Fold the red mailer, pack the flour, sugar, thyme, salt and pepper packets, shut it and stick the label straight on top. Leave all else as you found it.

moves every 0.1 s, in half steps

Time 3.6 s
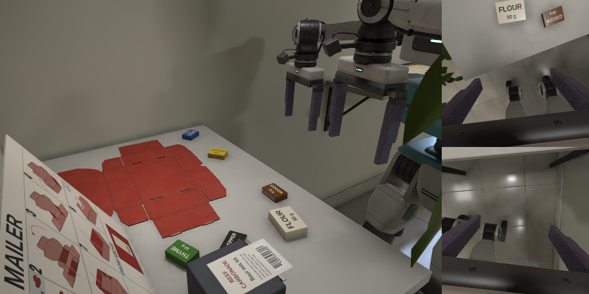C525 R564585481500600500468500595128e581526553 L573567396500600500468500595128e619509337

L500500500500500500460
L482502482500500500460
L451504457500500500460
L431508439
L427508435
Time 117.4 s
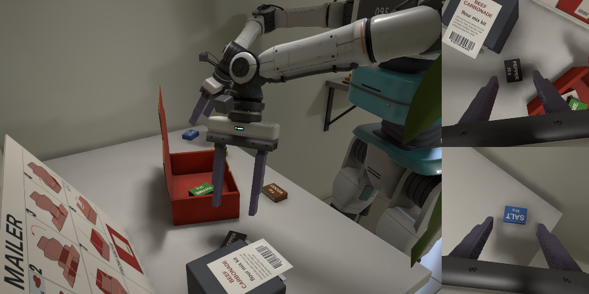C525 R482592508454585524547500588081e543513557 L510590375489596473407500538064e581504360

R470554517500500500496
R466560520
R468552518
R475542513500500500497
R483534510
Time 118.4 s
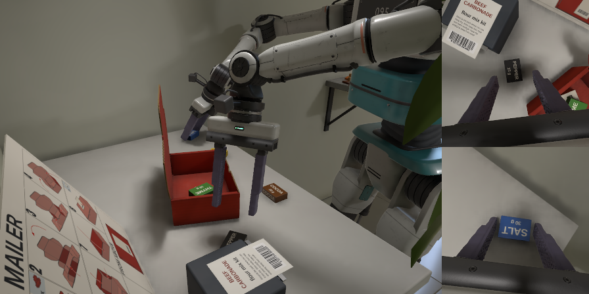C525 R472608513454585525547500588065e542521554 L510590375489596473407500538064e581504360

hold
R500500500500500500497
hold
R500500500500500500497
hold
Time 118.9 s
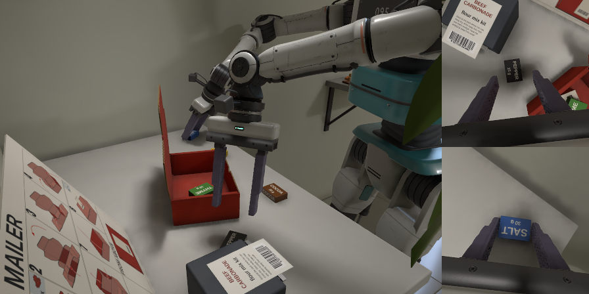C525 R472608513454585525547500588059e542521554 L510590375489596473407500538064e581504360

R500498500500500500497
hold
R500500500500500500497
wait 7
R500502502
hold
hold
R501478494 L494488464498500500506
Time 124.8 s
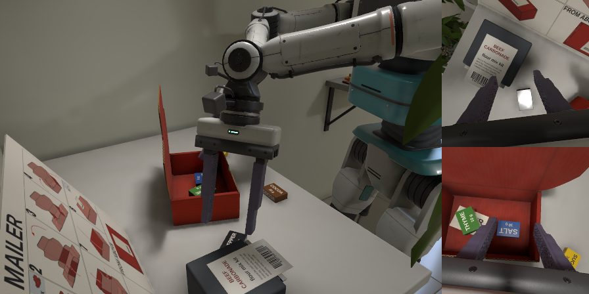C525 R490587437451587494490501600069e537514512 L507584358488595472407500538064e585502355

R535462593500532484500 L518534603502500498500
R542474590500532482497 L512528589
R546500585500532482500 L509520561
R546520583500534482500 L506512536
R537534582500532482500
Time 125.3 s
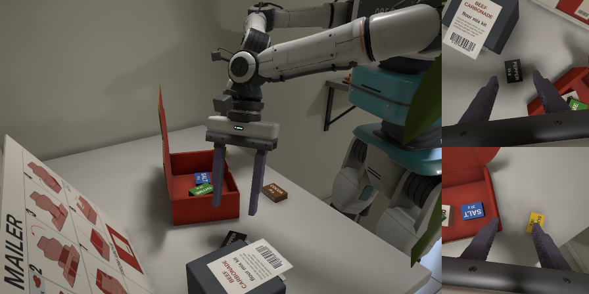C525 R501585461465593506520502598063e536511529 L510590375489596472407500538064e581504360

R525536576500526486500
R512528555501518490500 L500500500
R505516530501510494500
R501506512
hold
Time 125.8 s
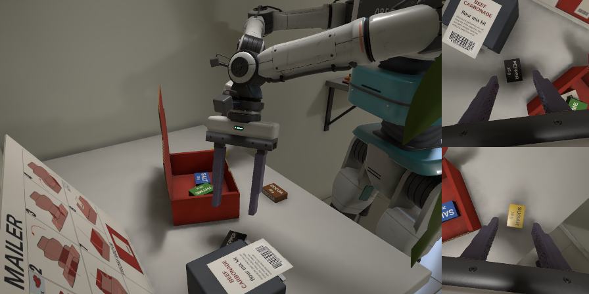C525 R504590471472595510532500595063e537514538 L510590375489596473407500538064e581504360

hold
hold
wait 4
L501530494500500500497
L502560486
L502568484
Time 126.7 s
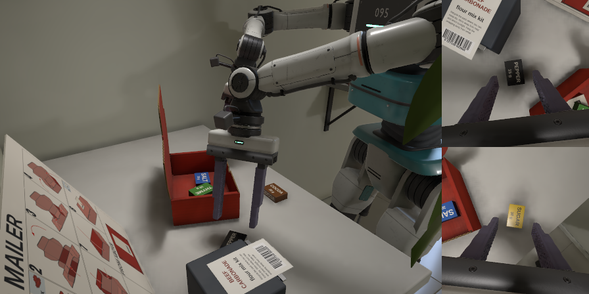C525 R504590471472595510532500595063e537514537 L510598373490596473407501538061e581507360

L498558486
L497548488500498502497
L497538490
L497524494500500500497
L500514496
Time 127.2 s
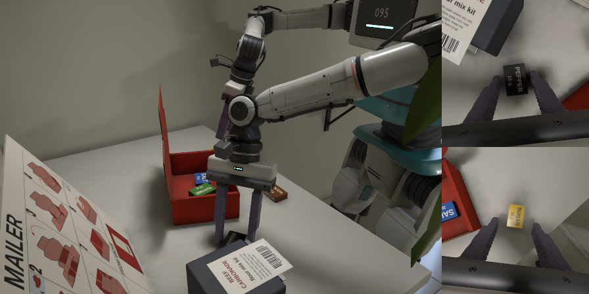C525 R504590471472595510532500595063e537514537 L509608371489596473407500537055e580514362

L500504500500500500497
L500500500
L500500500500500500497
hold
L500500500500500500497
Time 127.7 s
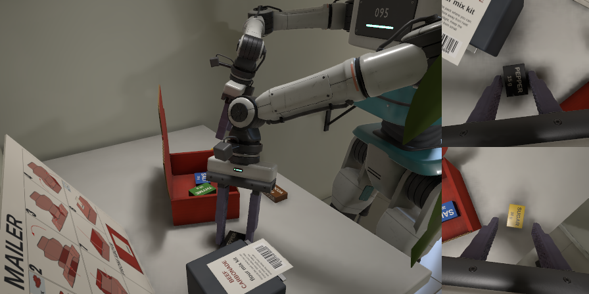C525 R504590471472595510532500595063e537514537 L509609371489596473407500537046e580514362

hold
L500500500500500500497
hold
L500500500500500500497
hold
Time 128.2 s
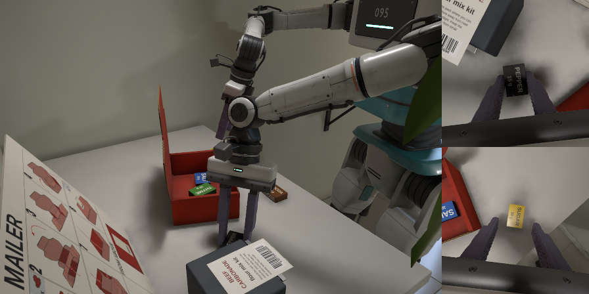C525 R504590471472595510532500595063e537514537 L509609371489596473407500537040e580514362

L500500500500500500497
hold
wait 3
L500474504500504500500
L499448510500510500500
L498432522500520502500
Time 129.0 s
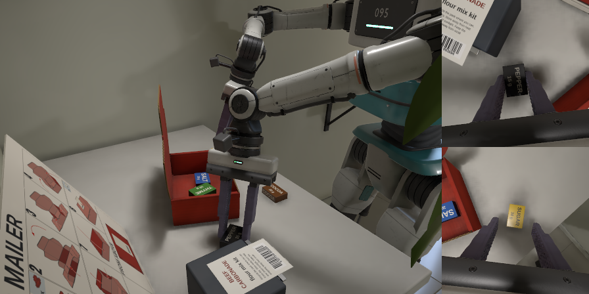C525 R504590471472595510532500595063e537514537 L509605371489596473408500539038e581511360

L502428534500532500500
L497424547500542500500
L492428557500550498500e504456500
L480444569500554498500
L464464576500556500500
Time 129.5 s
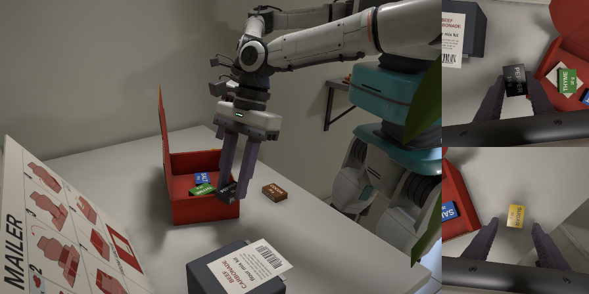C525 R504590471472595510532500595063e537514537 L507585385478596480432500573038e582500359

L451490580500556500500
L441510581500556500500
L442526573500552500500
L446530560500546502500
L464526540500532502500
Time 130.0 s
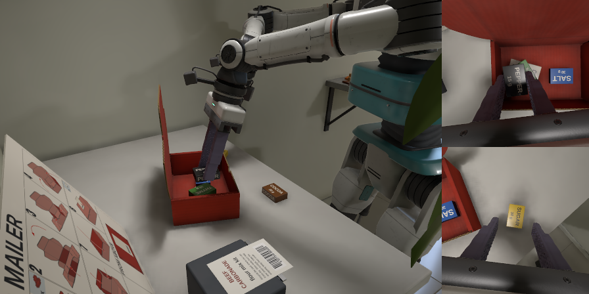C525 R504590471472595510532500595063e537514537 L493587405472596492475500597038e574505371

L480516522500518500500
L491506509
hold
L500500498500500502500
hold
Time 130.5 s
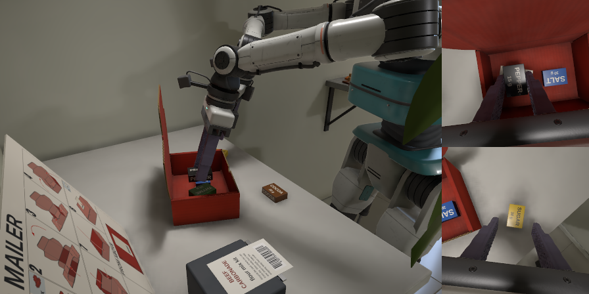C525 R504590471472595510532500595063e537514537 L490589408471596495483500599038e572508374

hold
L502520498
L504540498500498500500
L504542498
L502528498
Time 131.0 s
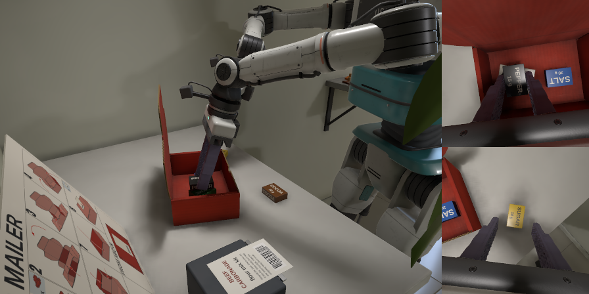C525 R504590471472595510532500595063e537514537 L491596408471596495483500598038e572511374

L502516498
L500506500500500500514
L500502500
hold
hold
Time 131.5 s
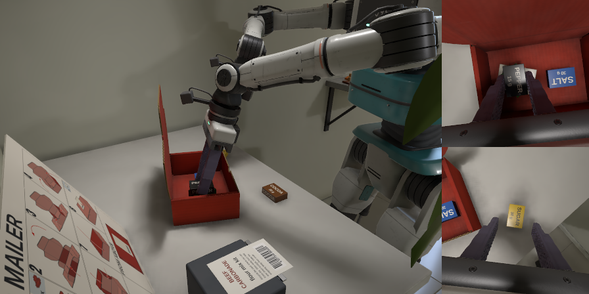C525 R504590471472595510532500595063e537514537 L491598408471595495482500598038e572512374

hold
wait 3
L500498500
L500484500
L500468500
L500464500
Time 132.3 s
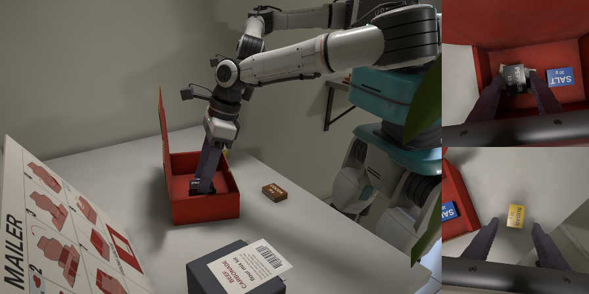C525 R504590471472595510532500595063e537514537 L491595408471595495483500598052e572510373

L500470500
L500480500
L500480500500500498516
L501446508501498494500
L502406518503496490500
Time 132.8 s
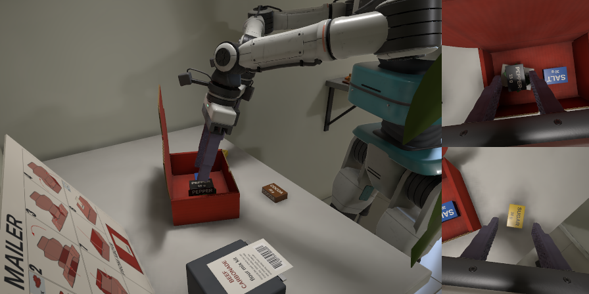C525 R504590471472595510532500595063e537514537 L491585408473596495482500598052e572506374

L503386524503496488500
L505386526502496486500
L503388524502498486500
L502388522503498488500
L502396520503496488500
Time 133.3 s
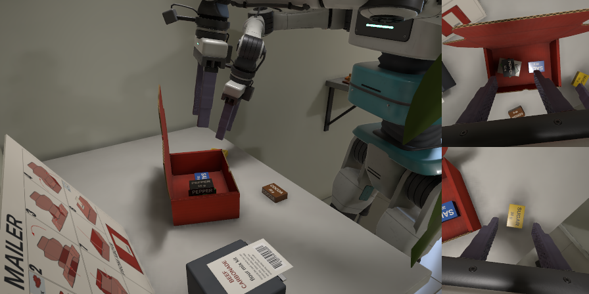C525 R504590471472595510532500595063e537514537 L492554415484599497479500598068e570492384

L504410518501496490500
L504440514501498494500
L501466508500500496500
L500486502500500498500
hold
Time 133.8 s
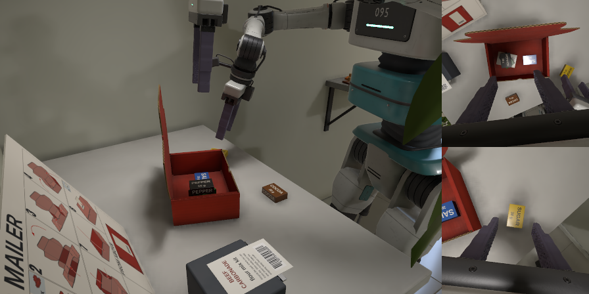C525 R504590471472595510532500595063e537514537 L492539418491600498477500597068e568487395

hold
hold
hold
hold
L498502498
hold
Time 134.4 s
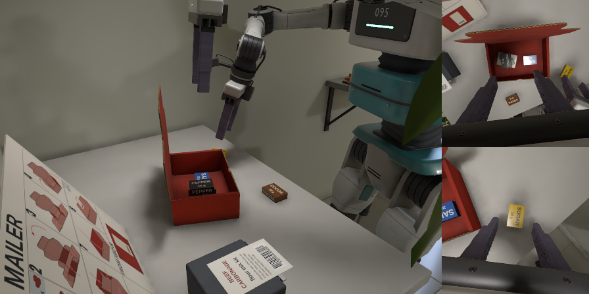C525 R504590471472595510532500595063e537514537 L492540417490600498477500597068e568487395

hold
hold
R491530505500500500497
R483560508500500500496
R483568510
R483558508
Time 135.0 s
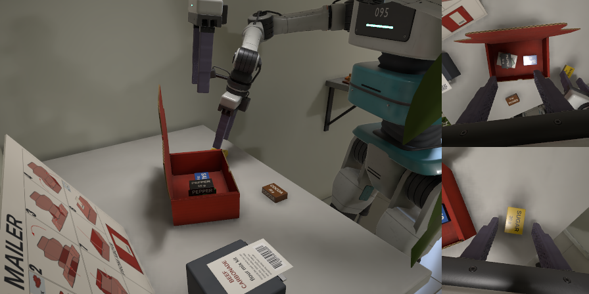C525 R501600473472596510532499595063e537519537 L492540417490600498477500597068e568487395

R487548506
R488536503
R494524503
R496512500
R498506500500500500497
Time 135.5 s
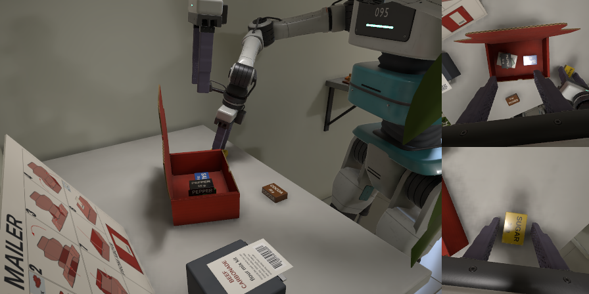C525 R498609474472595510532500595059e538523536 L492540417490600498477500597068e568487395

hold
R500500500500500500497
hold
R500500500500500500497
hold
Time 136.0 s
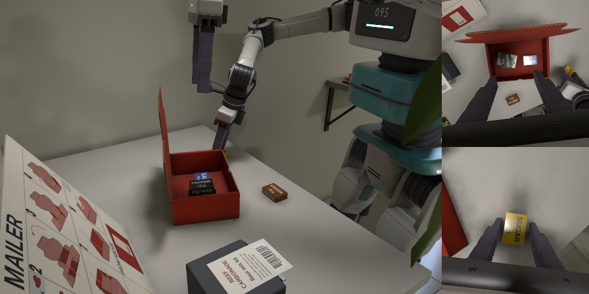C525 R498609474472595510532500595050e538523536 L492540417490600498477500597068e568487395

R500500500500500500497
hold
R500500500500500500497
hold
R500500500500502500497
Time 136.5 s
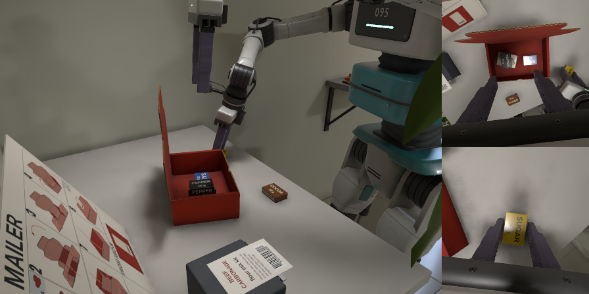C525 R498609474472595510532500595044e538523536 L492540417490600498477500597068e568487395

hold
R500500500500500500497
hold
R500500502500500500497
hold
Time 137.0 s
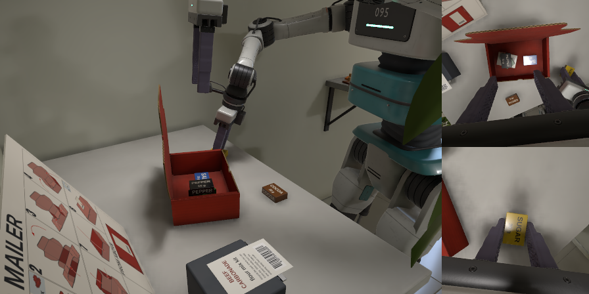C525 R498609474472595510532500595038e538523536 L492540417490600498477500597068e568487395

hold
hold
hold
R506474495500496500500
R513448490500488500500
R528436483500476500500
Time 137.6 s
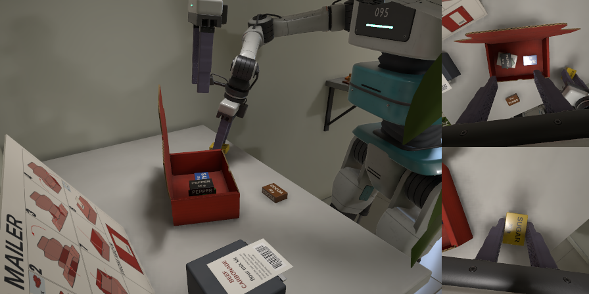C525 R500603473471595509528500596038e538520537 L492540417490600498477500597068e568487395

R543436473500464500500
R557432465500452500500
R566432458500444498500
R566438460500446498500
R558446465500452500500
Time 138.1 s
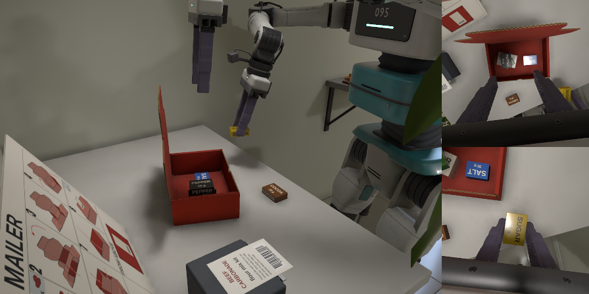C525 R516584463471595494480500598038e538511541 L492540417490600498477500597068e568487395

R541462475500466500500
R523478485500482498500
R509492493
R502498498500498500500
hold
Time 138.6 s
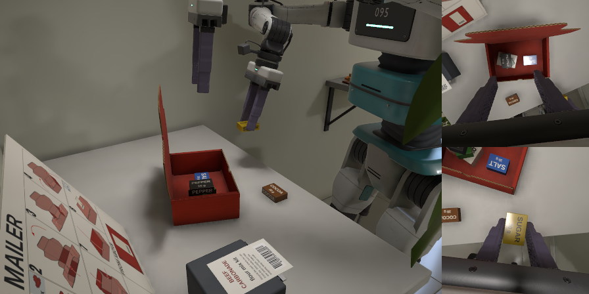C525 R521580460472595490467500595038e538508541 L492540417490600498477500597068e568487395

hold
B501500503
B501500513
B500500528
L502500496 B499500543
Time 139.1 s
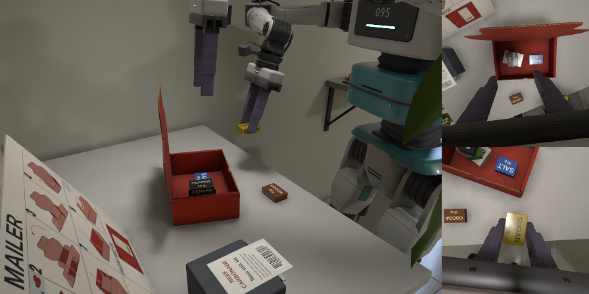C525 R521580453472595488462500593038e535508537 L495540409491600497472500596068e571487392

R502500498 L502500496 B500500554
B500500563
R500500498 L500502498 B500500569
L502500498 B500500572
B500500572
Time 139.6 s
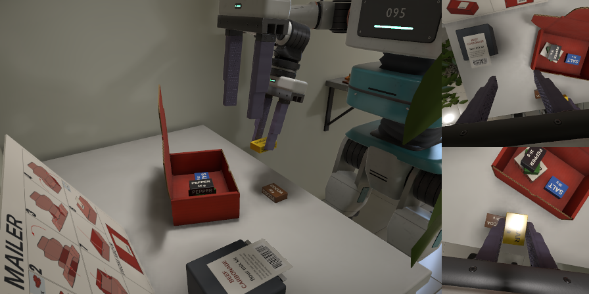C525 R530580424476595482440500580038e522508510 L515540374491599495449500586068e592487377

R500500500 B500500569
B500500563
B500500553
L499500502 B500500542
B500500528
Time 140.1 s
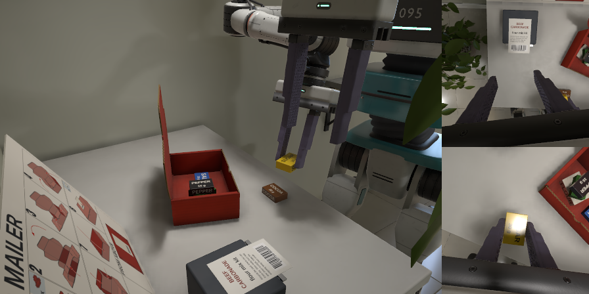C525 R542580402480595478425500566038e516508482 L537540351492599493432500574068e614487369

R497500501 L497500503 B500500514
R497500503 L497500503 B505500503
B518500499
B533500499
B546500500
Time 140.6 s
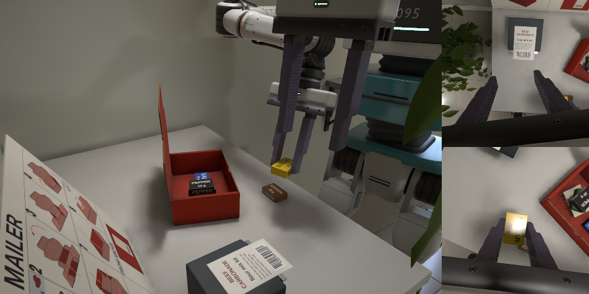C525 R537580397480595477424500565038e510508475 L534539346492599493431500573068e610487364

B554500500
B557500500
B554500500
B546500500
B534500500
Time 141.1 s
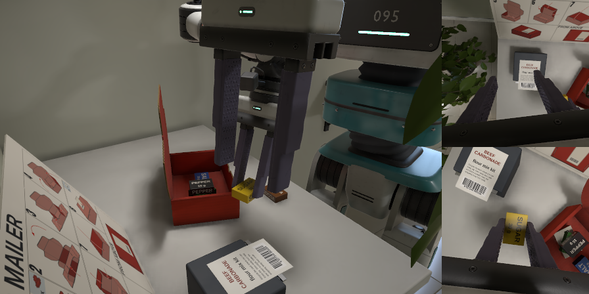C525 R514580375481596477424500565038e489508455 L511540323493600493431500573068e589487345

B519500500
B506500498
B499500490
B498500477
R499500502 L497500501 B499500464
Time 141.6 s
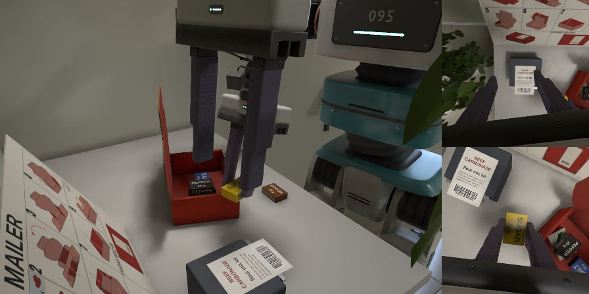C525 R510580378479595478428500569038e486508456 L504540327492600494435500576068e583487342

B501500453
L497500503 B501500444
R499500502 B501500436
B500500430
R500500502 B500500426
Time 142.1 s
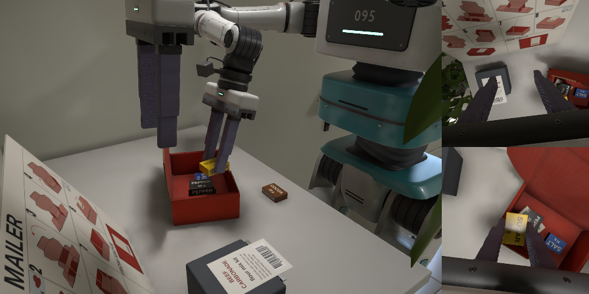C525 R497580403475595484446500584038e492508483 L479540355491600496454500589068e561487351

B500500424
B500500425
B500500428
B500500434
B500500441
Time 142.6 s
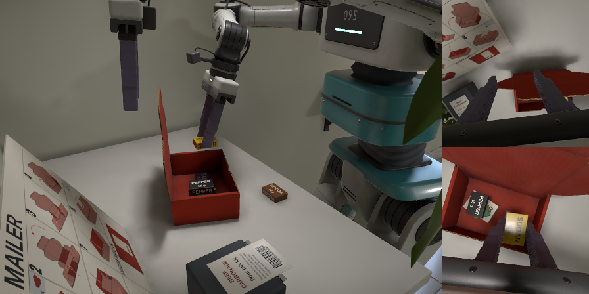C525 R491580435472595491470500595038e508508514 L461540394491600498480500598068e538487368

B500500450
B500500460
R500500498 B500500472
R500500498502500500500 L502500498 B500500484
R499500496 L501500496
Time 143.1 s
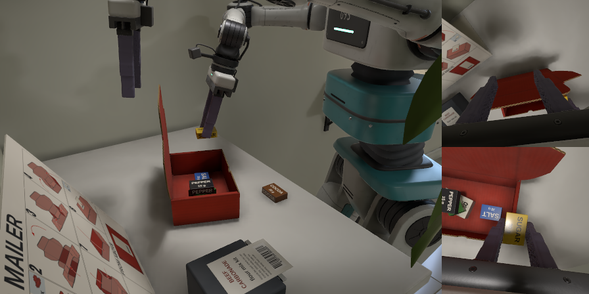C525 R491580449471595494481500598038e519508527 L457540411490600499491500600068e529487378

hold
L499500498
hold
hold
R494524460
R489550424500502500500
